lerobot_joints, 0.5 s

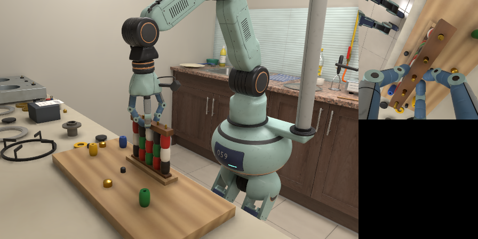R joints 0 18 97 0 63 1, 455 0 184, -10 0 -99, 99 -2 -10, 20, tips 0 -24 147, 10 11 143, -10 11 143. Torso joints 279. Base. Camera 909 625 450, -64 -70 -31, -74 67 4
{"j1.pos": 0.1, "j2.pos": 17.5, "j3.pos": 97.3, "j4.pos": 0.3, "j5.pos": 63.3, "j6.pos": 0.7, "grip.pos": 14, "thumb_x.pos": 0.0, "thumb_y.pos": -24.4, "thumb_z.pos": 146.7, "index_x.pos": 9.5, "index_y.pos": 11.1, "index_z.pos": 142.8, "middle_x.pos": -10.3, "middle_y.pos": 11.2, "middle_z.pos": 142.6, "t1.pos": 279.2, "forward.pos": 0.0, "left.pos": 0.0, "turn_left.pos": 0.0}

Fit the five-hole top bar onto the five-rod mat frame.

{"j1.pos": 0.2, "j2.pos": 16.3, "j3.pos": 94.9, "j4.pos": 0.3, "j5.pos": 66.9, "j6.pos": 0.6, "grip.pos": 18, "thumb_x.pos": 0.0, "thumb_y.pos": -27.9, "thumb_z.pos": 146.3, "index_x.pos": 13.1, "index_y.pos": 12.9, "index_z.pos": 142.9, "middle_x.pos": -14.2, "middle_y.pos": 13.2, "middle_z.pos": 143.1, "t1.pos": 279.2, "forward.pos": 0.0, "left.pos": 0.0, "turn_left.pos": 0.0}
